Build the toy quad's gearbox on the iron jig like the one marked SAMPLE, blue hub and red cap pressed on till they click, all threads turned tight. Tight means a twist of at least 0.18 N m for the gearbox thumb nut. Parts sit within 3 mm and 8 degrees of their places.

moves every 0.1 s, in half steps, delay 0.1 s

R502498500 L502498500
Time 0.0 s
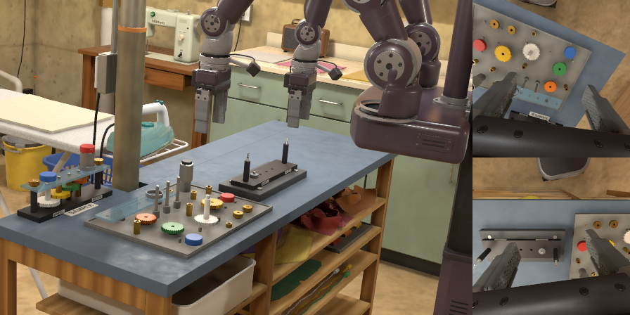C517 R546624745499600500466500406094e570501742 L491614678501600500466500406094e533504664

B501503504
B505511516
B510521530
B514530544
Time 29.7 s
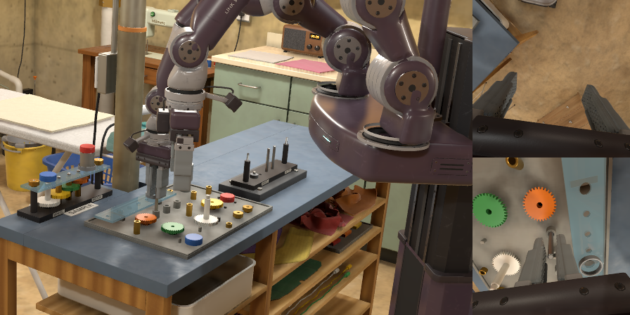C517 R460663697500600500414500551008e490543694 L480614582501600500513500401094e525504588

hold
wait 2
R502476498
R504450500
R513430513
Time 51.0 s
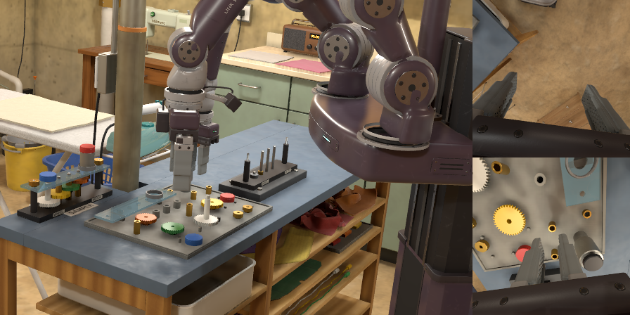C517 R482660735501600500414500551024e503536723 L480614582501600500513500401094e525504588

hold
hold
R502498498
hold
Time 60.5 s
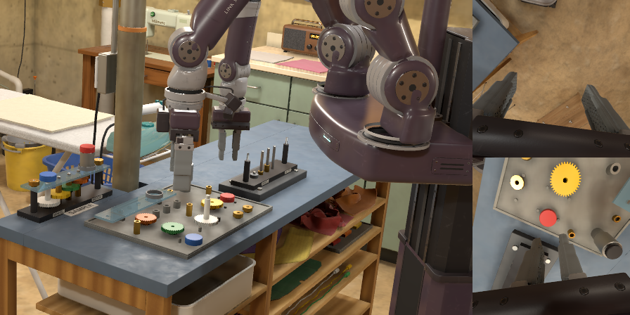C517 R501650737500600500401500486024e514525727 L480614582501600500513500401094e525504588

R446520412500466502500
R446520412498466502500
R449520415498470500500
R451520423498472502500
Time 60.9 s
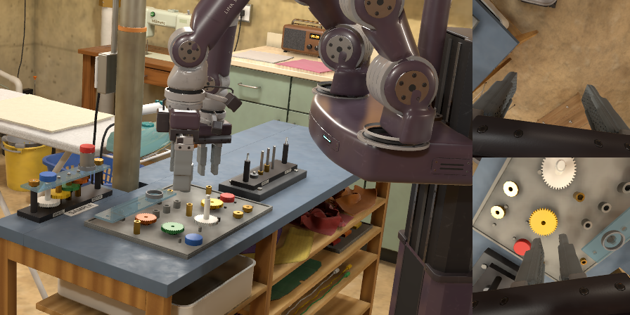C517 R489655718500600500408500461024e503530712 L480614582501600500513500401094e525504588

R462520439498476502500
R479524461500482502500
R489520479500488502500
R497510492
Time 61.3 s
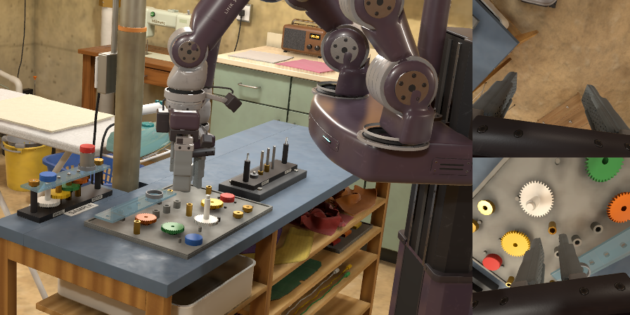C517 R480660705500600500416500445024e497535702 L480614582501600500513500401094e525504588

hold
hold
hold
hold
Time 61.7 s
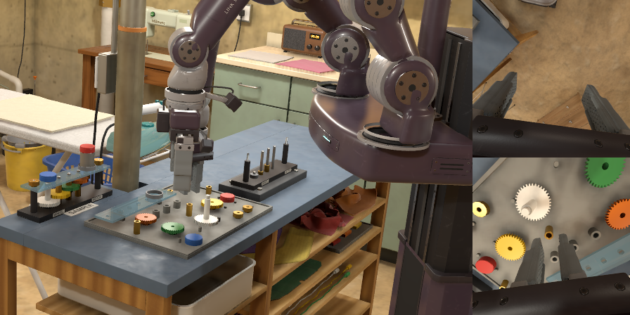C517 R480662704500600500417499444024e496537701 L480614582501600500513500401094e525504588

hold
R500498502
hold
hold
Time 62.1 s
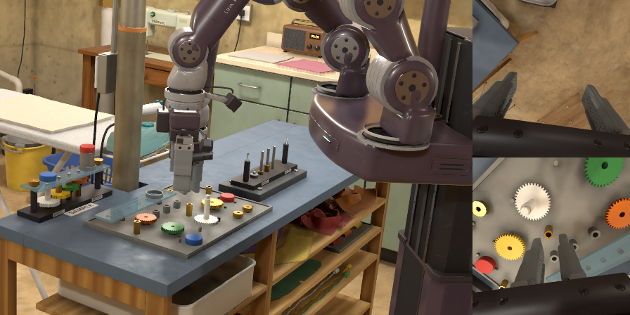C517 R479662704499600500417499444024e496537701 L480614582501600500513500401094e525504588

hold
R506518500
R510536501
R508546501
R504546500
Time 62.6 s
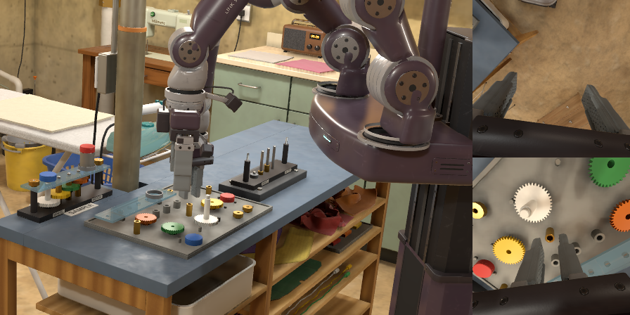C517 R480666704500600500417499444024e495541702 L480614582501600500513500401094e525504588

R504536498
R504522498
R502510498
hold
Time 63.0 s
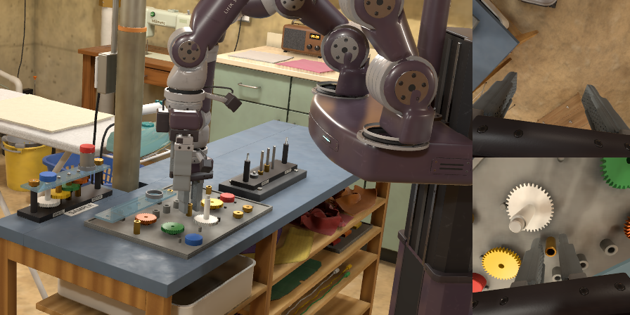C517 R480675704500600500417500444024e493548702 L480614582501600500513500401094e525504588

R502498500
R502498500500500500476
hold
hold
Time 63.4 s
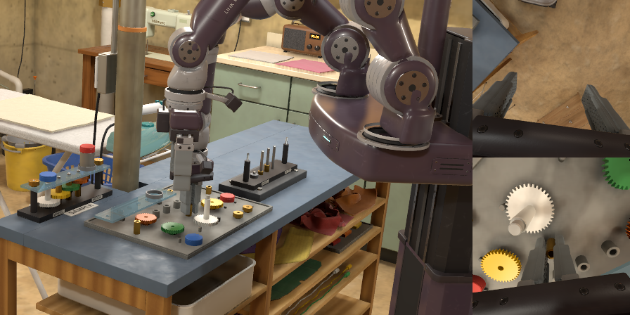C517 R481675704500600500417500444014e493549702 L480614582501600500513500401094e525504588

hold
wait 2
R502474500
R502446500
R504422500500502498500
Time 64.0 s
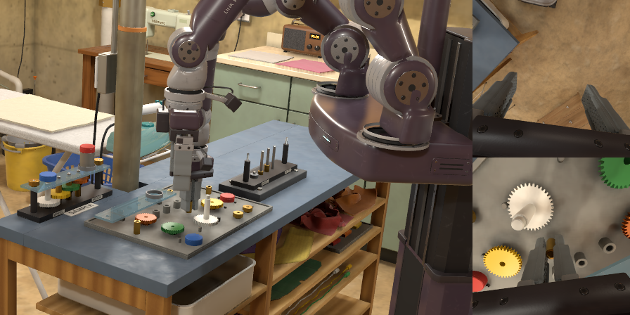C517 R480671704499600500417499444014e494547702 L480614582501600500513500401094e525504588

R506408504500506498500
R518410525500516498500
R533422550500526498500e536430536 Le500502500
R547448571500532498500
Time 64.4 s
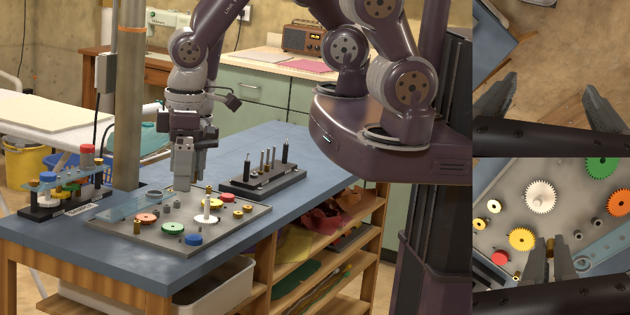C517 R483652708499600500413499451014e500530703 L480614582501600500513500401094e525504588

R557474586500532498500
R558486592500532500500
R560490592502532500500
R562492592502532498500
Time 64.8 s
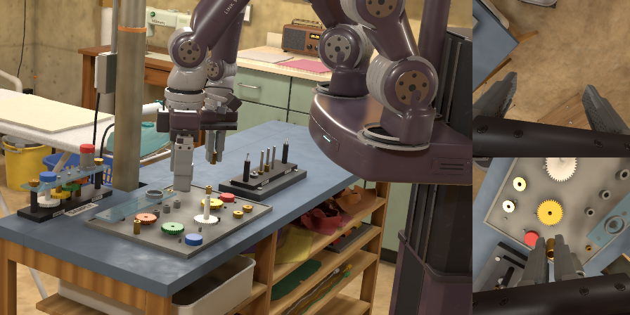C517 R495647727499600499403499474014e509522717 L480614582501600500513500401094e525504588

R562492590502532498500
R560492592502532498500
R560492592502532498500
R560494592500532498500
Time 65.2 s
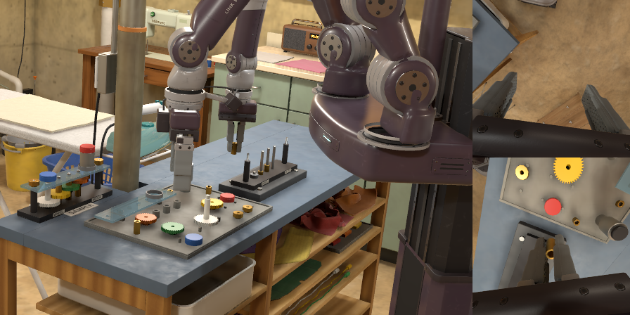C517 R508645748500600499400500498014e520521732 L480614582501600500513500401094e525504588

R560494592500532498500
R562492592502532498500
R562492590502532498500
R560492592502534500500
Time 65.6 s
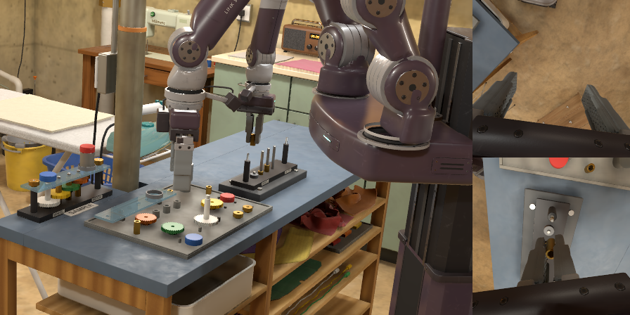C517 R521644768500600499402500522014e532522743 L480614582501600500513500401094e525504588

R560492590502532498500
R557494584502530498500
R549498575502526498500
R535512548502518498500
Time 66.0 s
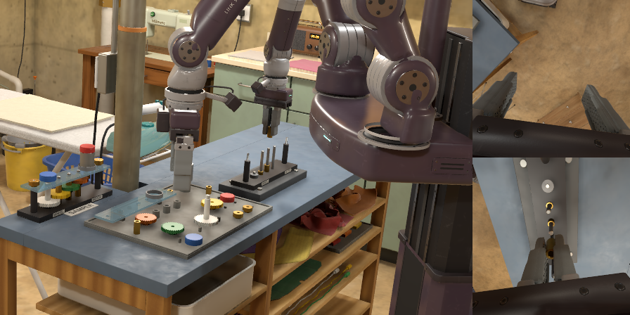C517 R533643787500600499410500544014e543526752 L480614582501600500513500401094e525504588

R519524523502512500500
R507518509
hold
hold
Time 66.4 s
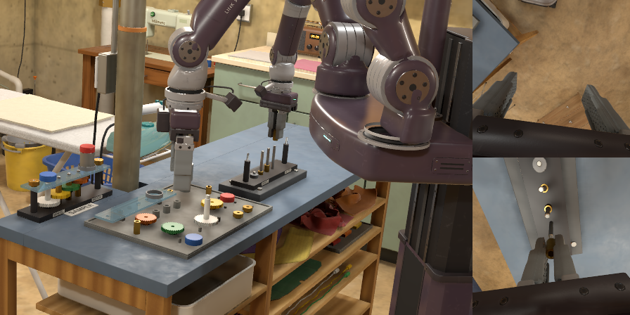C517 R536647793500600500414500551014e546531756 L480614582501600500513500401094e525504588

hold
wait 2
R502500498
R500500496
R500502496
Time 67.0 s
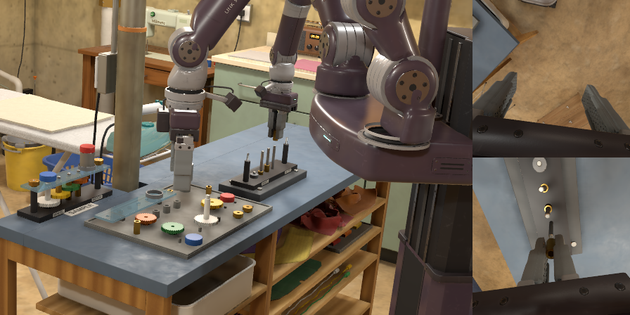C517 R536647793500600500414500551014e546531756 L480614582501600500513500401094e525504588

R502506496
R502508498
R502506498
R502506498
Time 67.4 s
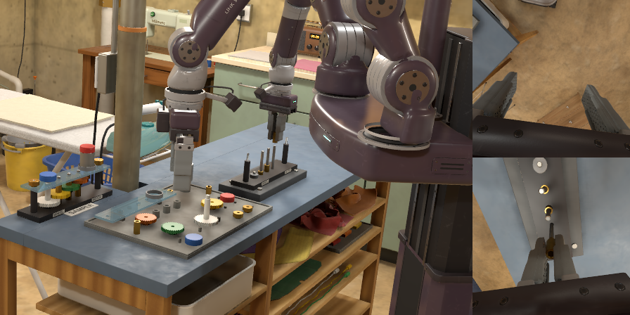C517 R536649792500600500414500551014e545532756 L480614582501600500513500401094e525504588

R502508498
R502508498
R502508498
R502506498
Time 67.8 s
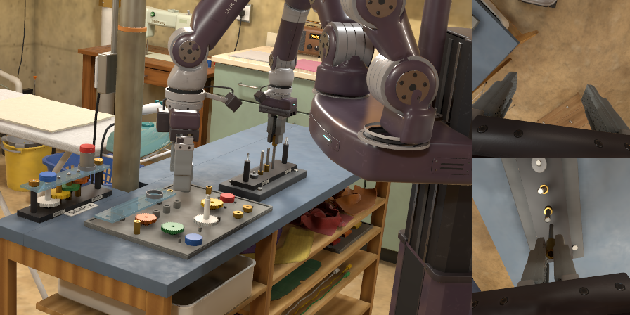C517 R536651792500600500414500551014e545534757 L480614582501600500513500401094e525504588

R502506498
R502506498
hold
hold
